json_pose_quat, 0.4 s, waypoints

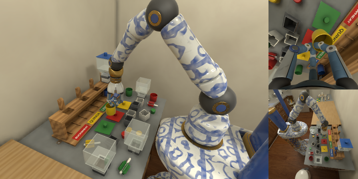R 504 -94 125, 1 3 -100, 100 -5 1, 0, tips 0 -7 145, 7 5 146, -6 3 145. Base. Camera 211 476 609, 27 -82 -51, -93 -35 7
{"arm": {"position": [0.504, -0.094, 0.125], "rotation": [0.008, -0.723, -0.691, -0.015], "gripper": 0.000, "thumb": [0.000, -0.007, 0.145], "index": [0.007, 0.005, 0.146], "middle": [-0.006, 0.003, 0.145]}, "base": [0.000, 0.000, 0.000]}

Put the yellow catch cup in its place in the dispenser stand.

{"arm": {"position": [0.590, -0.083, 0.090], "rotation": [0.004, -0.711, -0.703, -0.023], "gripper": 0.002, "thumb": [0.000, 0.005, 0.138], "index": [-0.010, -0.007, 0.133], "middle": [0.011, -0.002, 0.135]}}
